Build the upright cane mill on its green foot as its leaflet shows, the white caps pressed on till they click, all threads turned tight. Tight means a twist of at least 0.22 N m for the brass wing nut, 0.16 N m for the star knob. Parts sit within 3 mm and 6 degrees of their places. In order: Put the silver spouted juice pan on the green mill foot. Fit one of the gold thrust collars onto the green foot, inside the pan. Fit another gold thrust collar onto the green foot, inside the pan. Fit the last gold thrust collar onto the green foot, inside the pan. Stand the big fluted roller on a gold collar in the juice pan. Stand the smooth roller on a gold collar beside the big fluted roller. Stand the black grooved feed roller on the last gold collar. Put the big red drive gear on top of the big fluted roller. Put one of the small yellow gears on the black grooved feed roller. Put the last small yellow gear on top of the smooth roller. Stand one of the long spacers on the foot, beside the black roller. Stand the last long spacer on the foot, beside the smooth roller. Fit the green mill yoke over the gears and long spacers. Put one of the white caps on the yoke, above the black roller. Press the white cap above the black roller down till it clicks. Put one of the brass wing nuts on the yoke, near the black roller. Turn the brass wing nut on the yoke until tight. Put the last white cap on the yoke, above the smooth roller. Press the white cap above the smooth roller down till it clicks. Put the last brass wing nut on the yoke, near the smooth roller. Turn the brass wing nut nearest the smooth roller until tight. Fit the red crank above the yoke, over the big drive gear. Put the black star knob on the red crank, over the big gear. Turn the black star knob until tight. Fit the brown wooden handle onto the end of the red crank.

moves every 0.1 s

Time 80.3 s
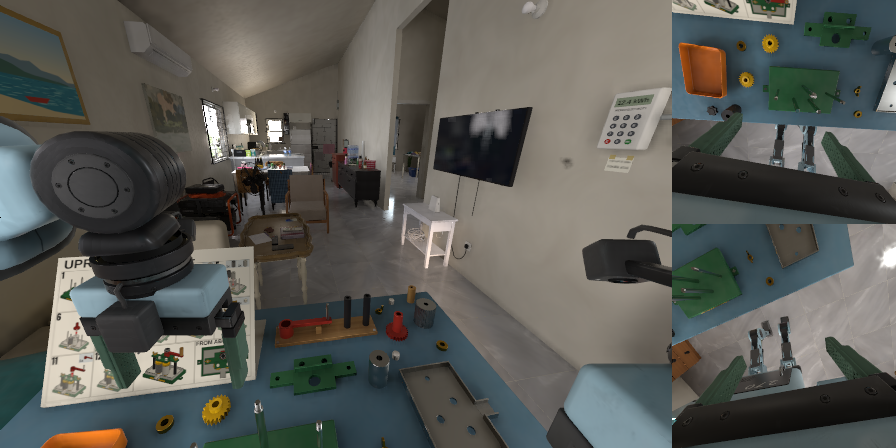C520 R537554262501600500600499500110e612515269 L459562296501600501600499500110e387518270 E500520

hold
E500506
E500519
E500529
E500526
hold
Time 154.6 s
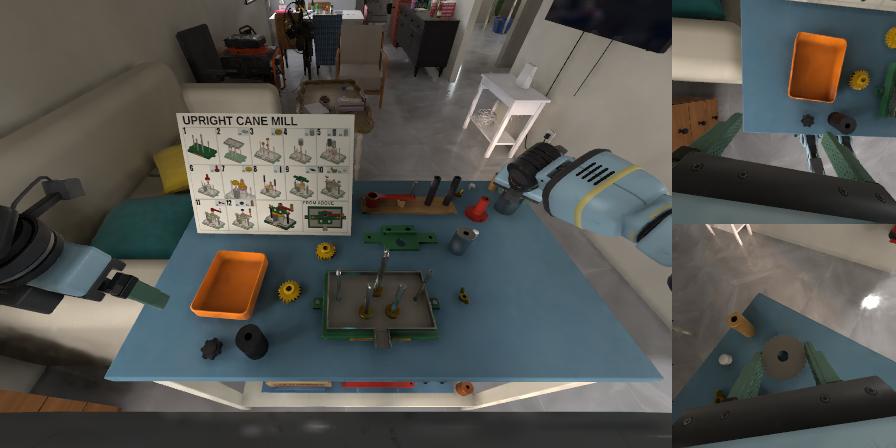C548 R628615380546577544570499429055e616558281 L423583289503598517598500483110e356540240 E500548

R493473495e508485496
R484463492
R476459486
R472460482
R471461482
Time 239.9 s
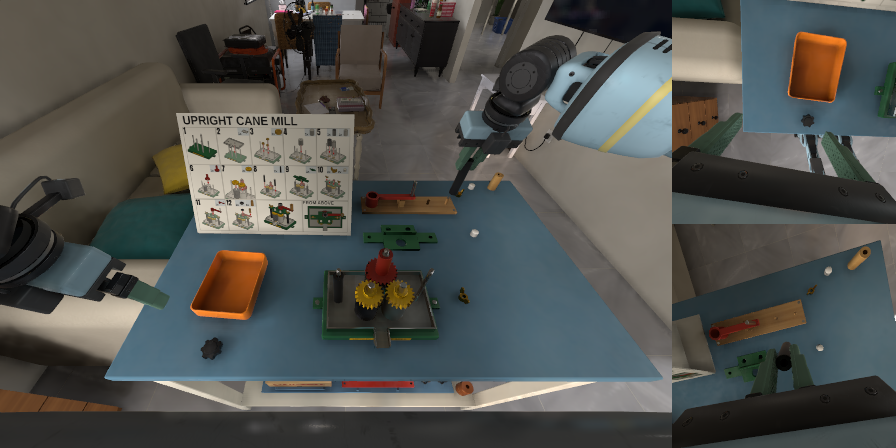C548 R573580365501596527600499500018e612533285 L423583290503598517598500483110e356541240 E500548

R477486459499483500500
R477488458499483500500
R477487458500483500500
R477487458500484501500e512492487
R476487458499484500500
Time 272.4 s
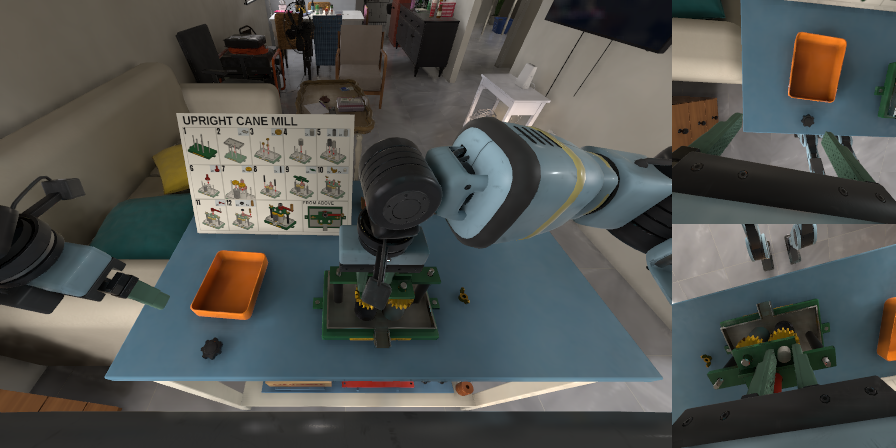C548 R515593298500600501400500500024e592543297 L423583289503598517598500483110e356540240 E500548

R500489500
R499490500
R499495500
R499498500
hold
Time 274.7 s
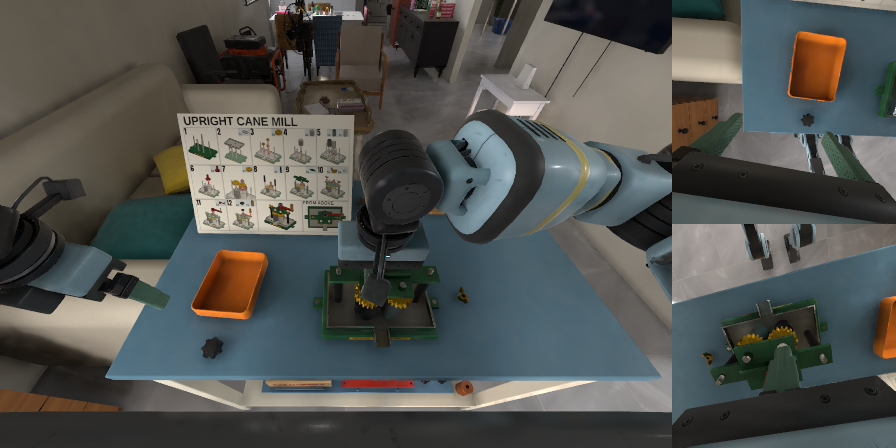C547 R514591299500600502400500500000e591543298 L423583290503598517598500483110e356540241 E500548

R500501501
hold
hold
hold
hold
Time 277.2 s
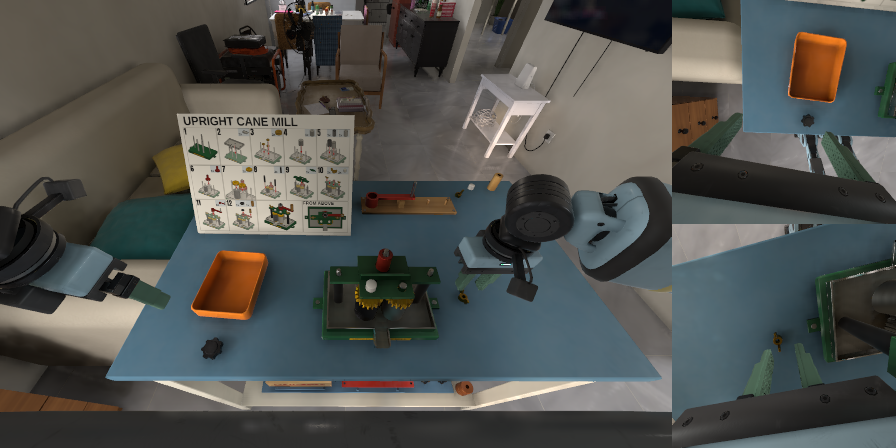C548 R568613308500600499400500498031e632552265 L423583290503598517598500483110e356540240 E500548

R510517502
R504508501
hold
hold
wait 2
R500506500
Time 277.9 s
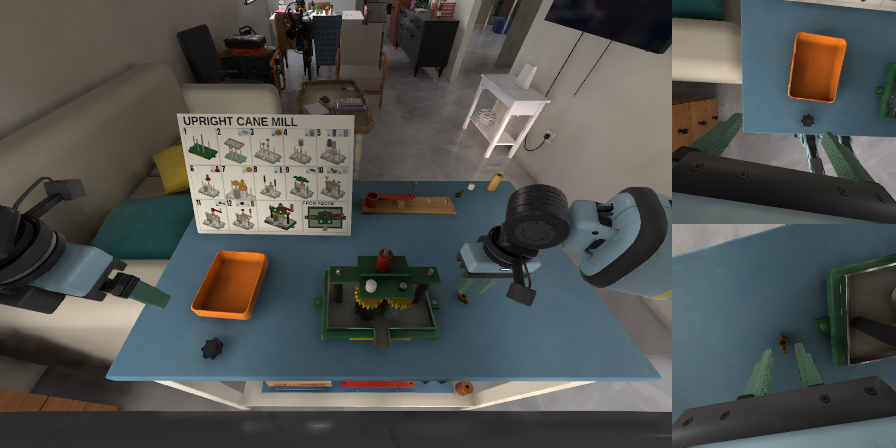C548 R570616308500600500400500498031e632553263 L423583290503598517598500483110e356540240 E500548

R500512499
R500519499
R500522500501500500500
R500519500
R500512500
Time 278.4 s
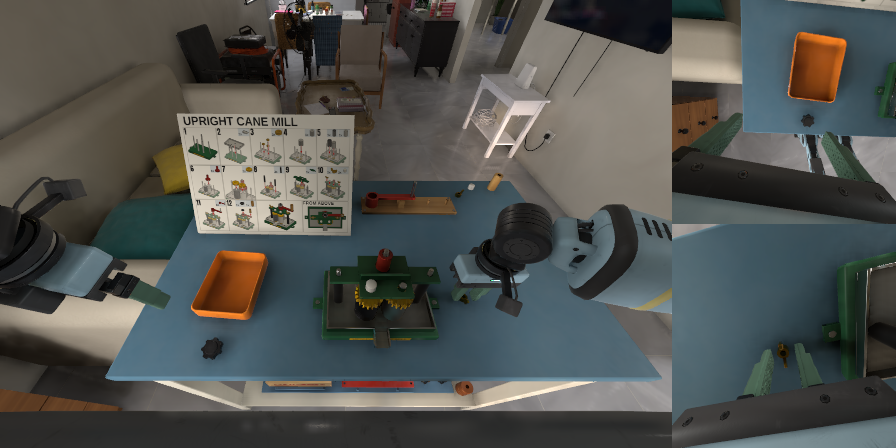C548 R570626308500600500400500498031e632557263 L423583290503598517598500483110e356540240 E500548

R500506500
R500502500
hold
R500500500500500499470
hold
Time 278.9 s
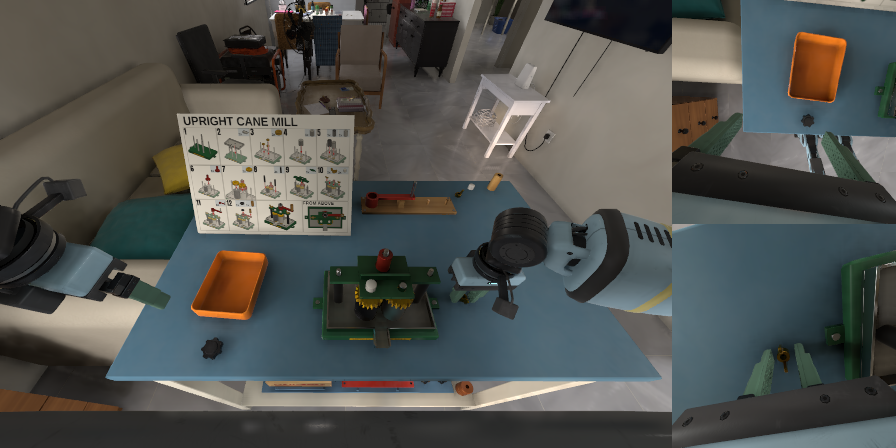C548 R570627308501600500400501498022e632558263 L423583290503598517598500483110e356540240 E500548

R500500500500500500500
hold
hold
hold
R500494500
R499486500
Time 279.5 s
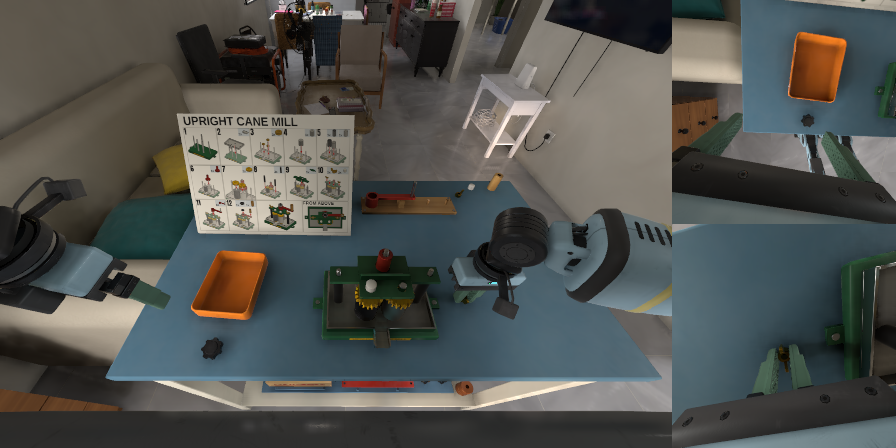C548 R570626308500600500400500498016e632557263 L423583290503598517598500483110e356540240 E500548

R494476500
R490467499e498486507
R484462499
R481460499
R479460499
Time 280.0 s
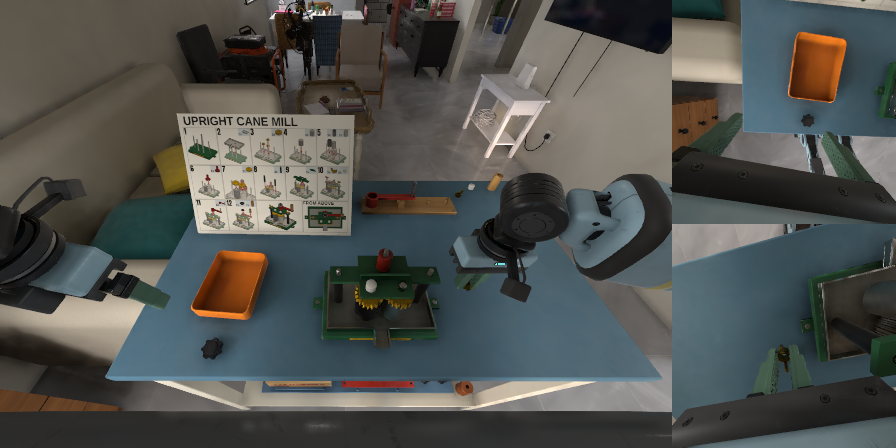C548 R564608308500600501400500498016e630551268 L423583290503598517598500483110e356540240 E500548

R479460499
R479460499
R478459499e486481518
R478459499e484479518
R478461499e483480517
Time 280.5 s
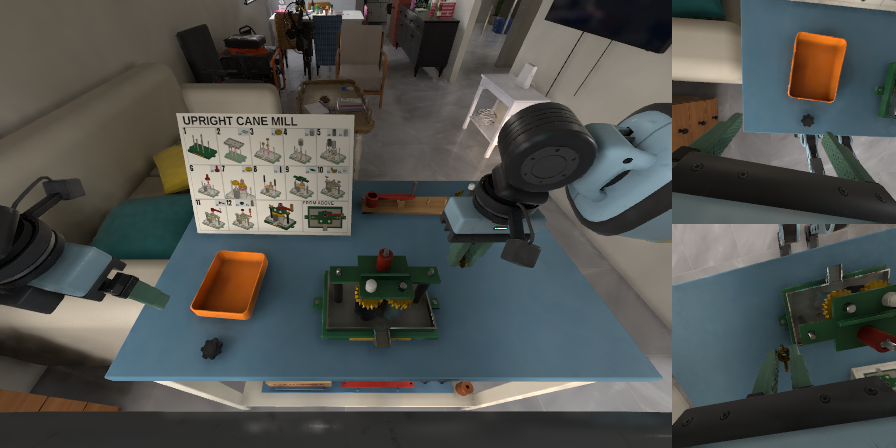C548 R552586307501600501400501499016e622542277 L423583290503598517598500483110e356540240 E500548

R476467499
R473475498
R467485498
R462494499
R459500499
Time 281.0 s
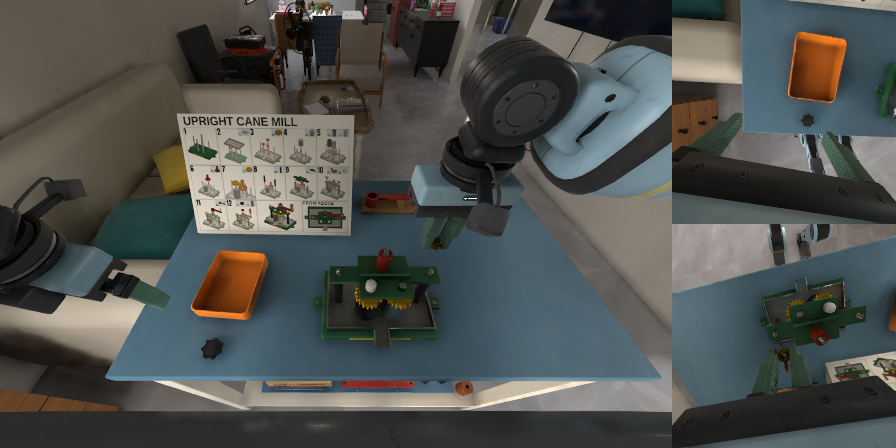C548 R536575307501600501400501499016e609536288 L423583290503598517598500483110e356540240 E500548

R459503498
R459508498499501501500e464499518
R459512498e464501516
R459515498e463503514
R459516498
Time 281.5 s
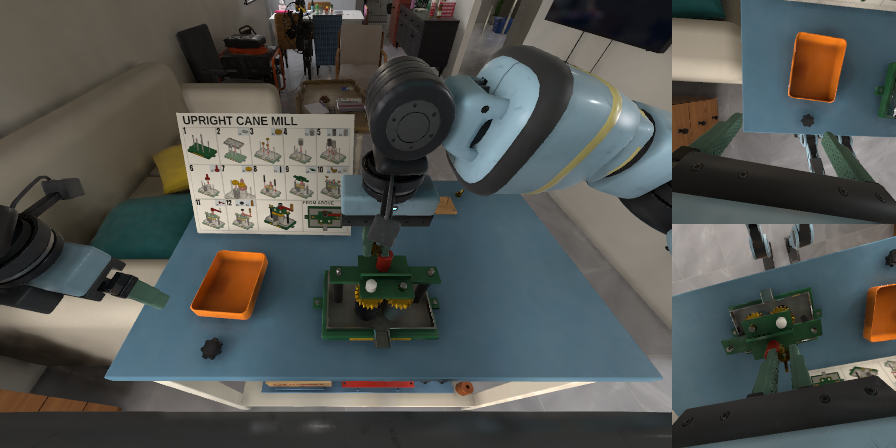C548 R513579305500600500400500500016e589536298 L423583290503598517598500483110e356540240 E500548

R465517499
R473516499
R485512500
R494508500
R499503500
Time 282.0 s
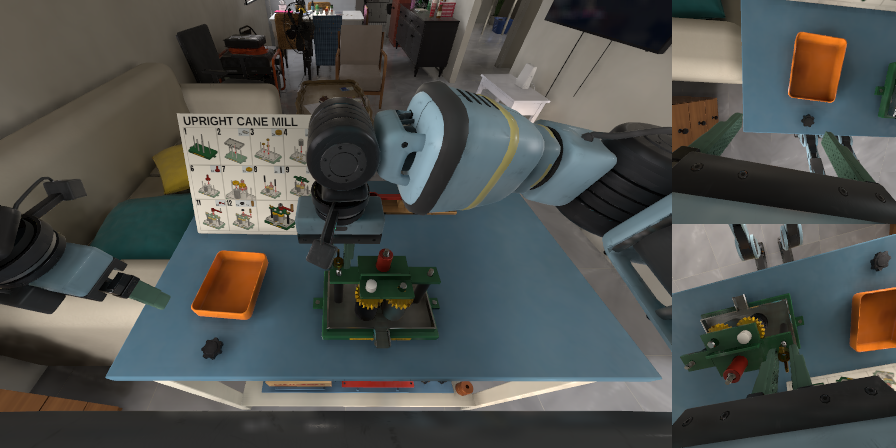C548 R501587305500600500400500500016e578540301 L423583290503598517598500483110e356540240 E500548

hold
R500500500
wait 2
R501501500
R501503500501500499500
R501505501
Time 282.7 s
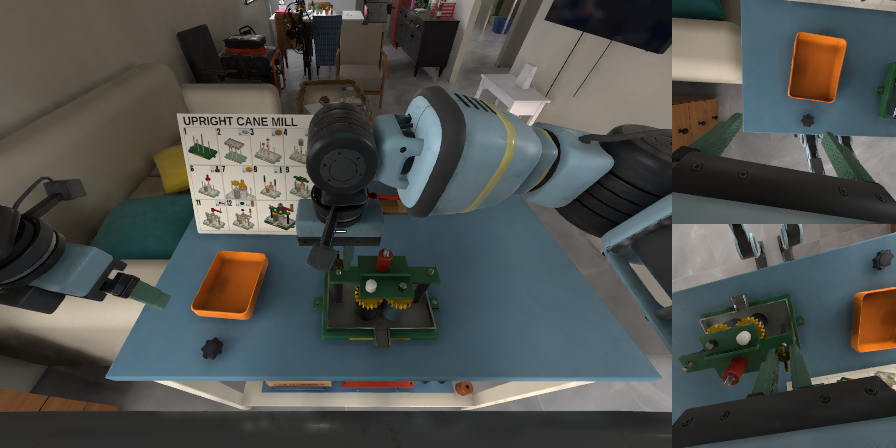C548 R501588305501600501400501499016e578540301 L423583290503598517598500483110e356540240 E500548

R501505501
R501505500
R500505500
R500505500
R500504500
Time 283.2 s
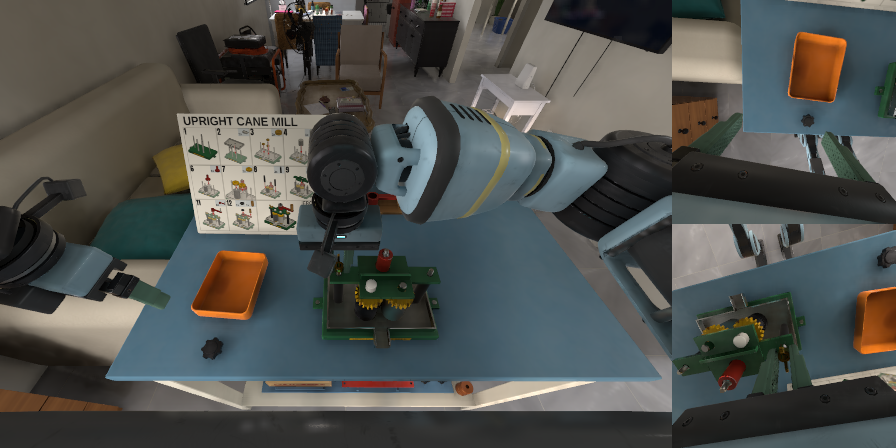C548 R501591305501600501400501499016e578541301 L423583290503598517598500483110e356540240 E500548

R500503500
R500503500
R500503500
R500504500
R500505500
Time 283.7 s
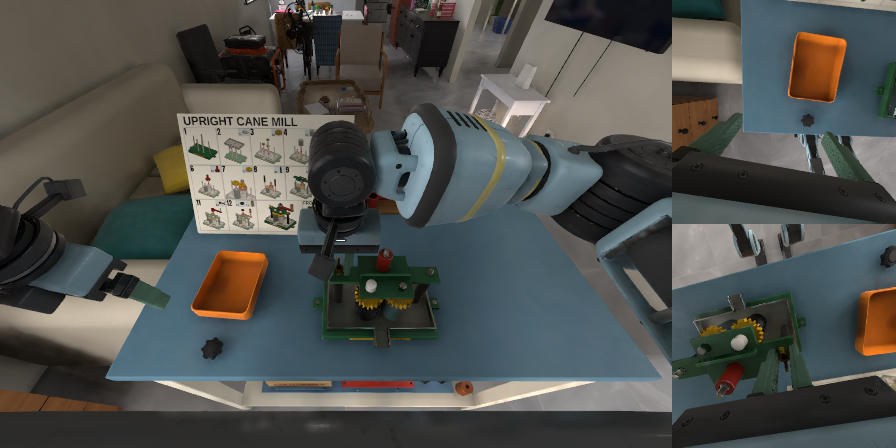C548 R501593305501600501400501499016e578542301 L423583290503598517598500483110e356540240 E500548

R500505500
R500505500
R500505500
R500500500
hold
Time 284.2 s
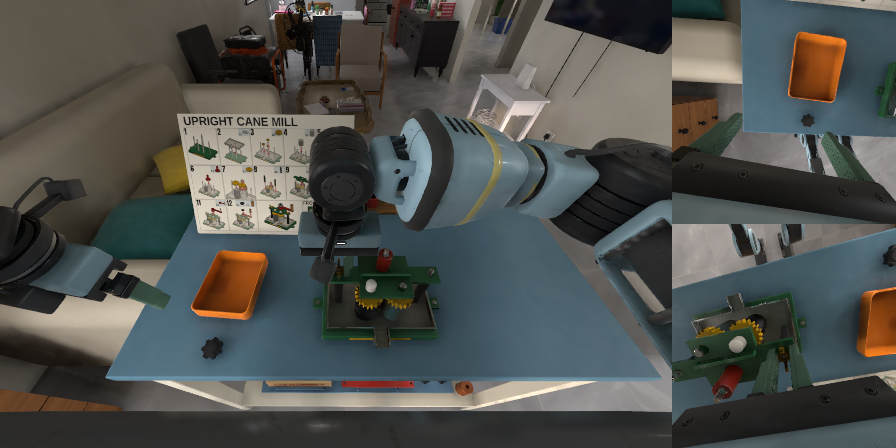C548 R501594305501600501400501499016e578543301 L423583290503598517598500483110e356540240 E500548

hold
hold
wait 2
R500500500500520500500
R500500499500539500500
R501501499500546500500
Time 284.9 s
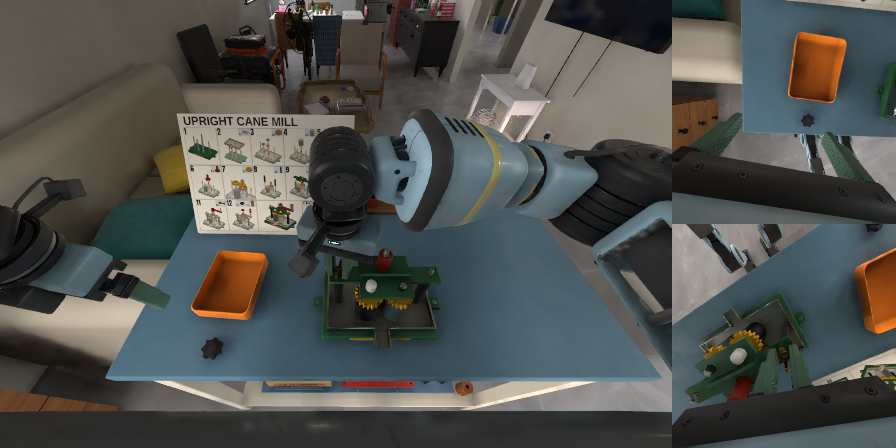C548 R501594305501600501407501536016e578544301 L423583290503598517598500483110e356540240 E500548

R501501499500543500510
R501501499500527500507
R501501499500510500500
hold
R500499500500500500515
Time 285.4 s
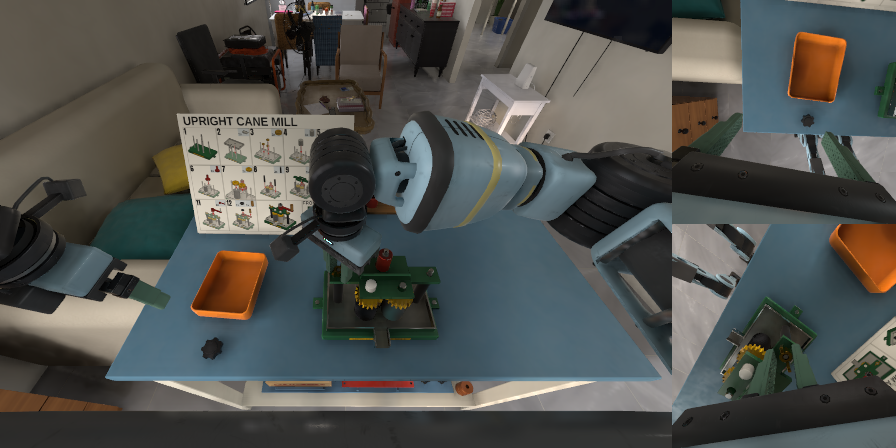C548 R501594305501600501424500564023e578545301 L423583290503598517598500483110e356540240 E500548

R498494501
R495490500
R486492495e487492502
R479498492e480494503
R478500500
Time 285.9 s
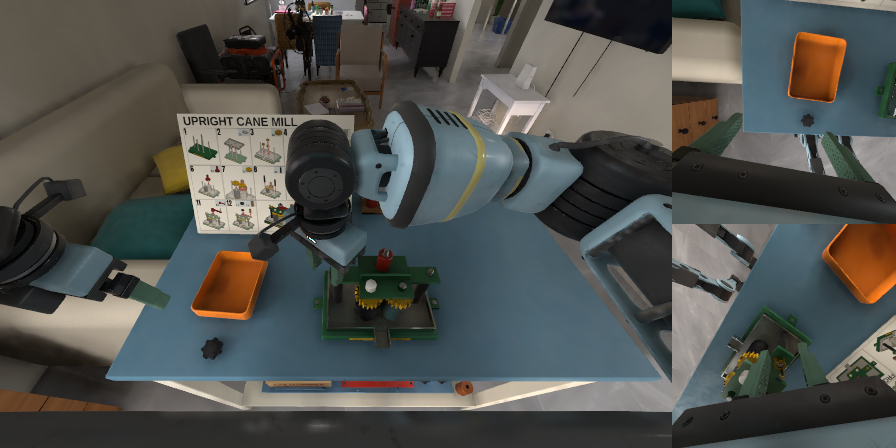C548 R495591303501600501423500564038e572542302 L423583290503598517598500483110e356540240 E500548

R482500510
R493499520
R504500525
R516500522
R522500515
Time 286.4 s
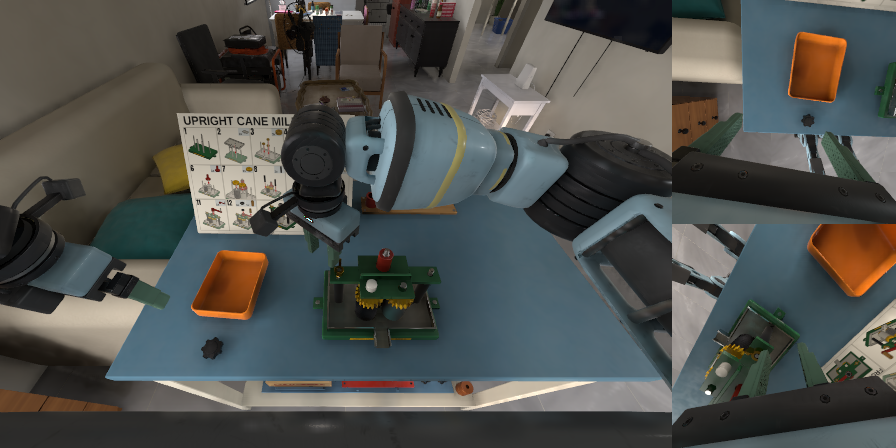C548 R496591313501600501424500564038e570542302 L423583290503598517598500483110e356540240 E500548

R523500502
R518501489
R508501479
R496501474500499500500
R485500478
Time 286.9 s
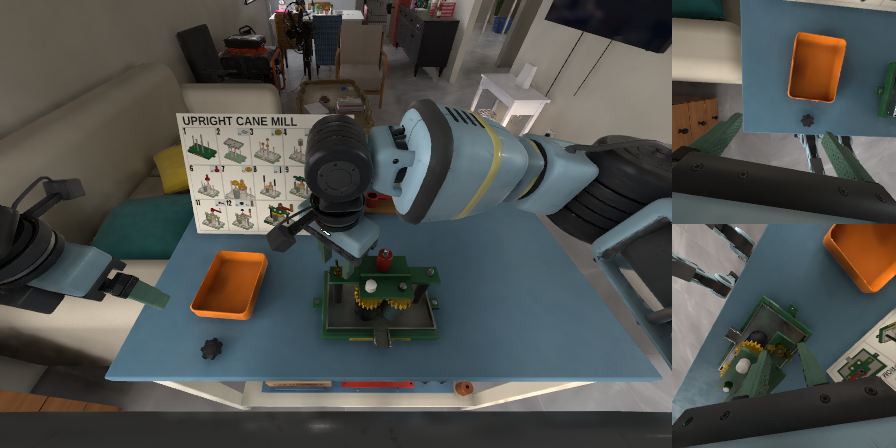C548 R499591305501600502423500564038e577543301 L422583290503598517598500483110e356540240 E500548

R477500485e479497503
R477500500e478496502
R482500512
R494500521
R506501524
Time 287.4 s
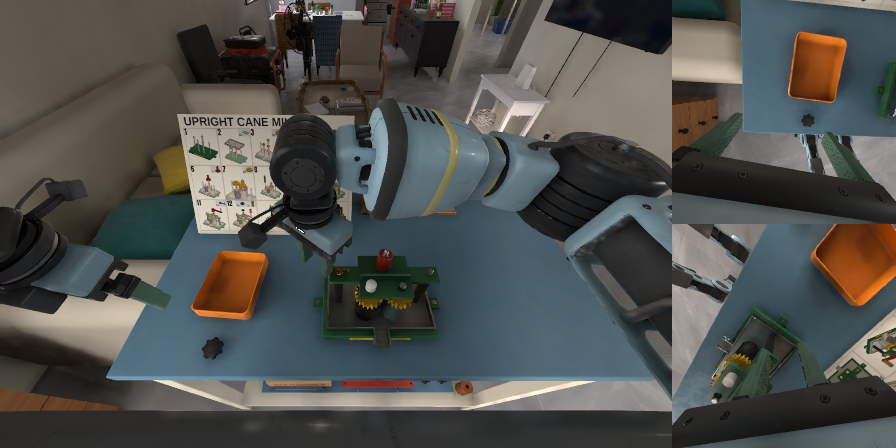C548 R492592309501600501423500564038e568542302 L423584290503598517598500483110e356541241 E500548

R517500521
R523500514
R523500501
R517501487
R507501478
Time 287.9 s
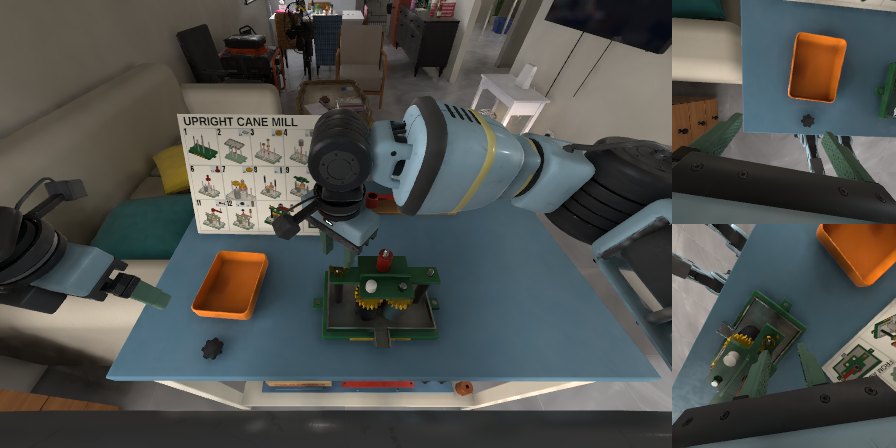C548 R501592310500600501423499564038e577543301 L423583290503598517598500483110e356541240 E500548

R495501474
R483500479e484497503
R476500486e477496503
R478500501
R483500513
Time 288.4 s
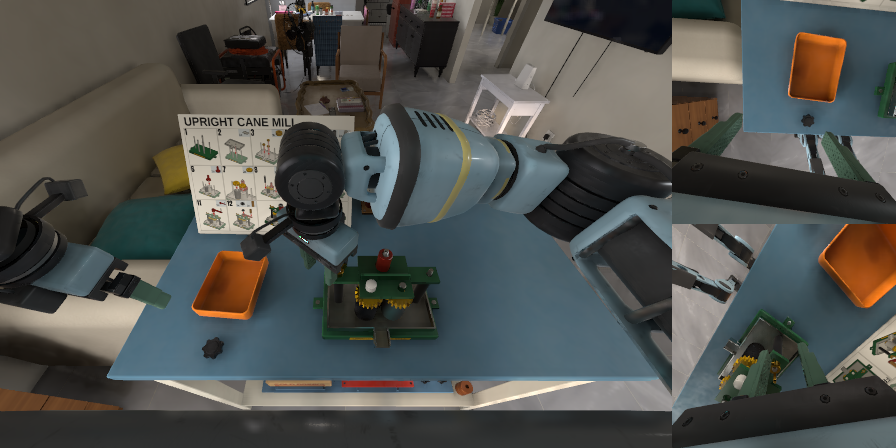C548 R492592305501600501423500564038e570543302 L423584290503598517598500483110e356541241 E500548

R495501522
R507500525
R518500520
R524500512
R523500499
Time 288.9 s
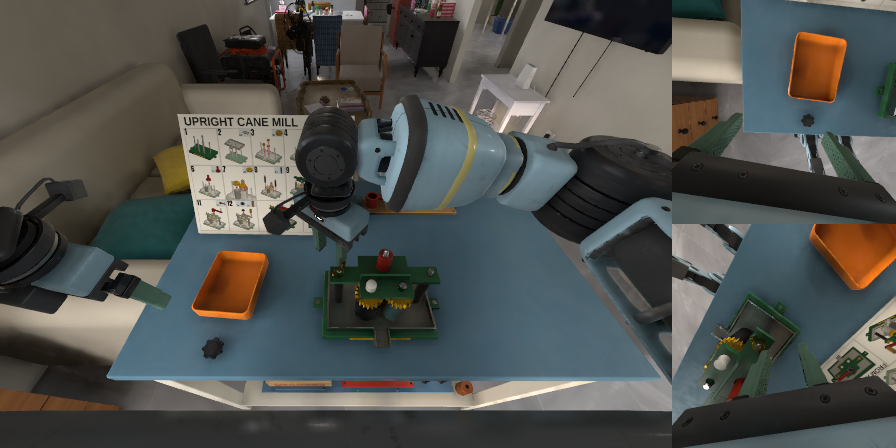C548 R499592314501600501423500564037e573543301 L423584290503598517598500483110e356541240 E500548

R517499488500498500500
R510495488500490499500
R503490493500480500500e503492500
R498491494500464500500e500492500
R497496490500451499500e496498501
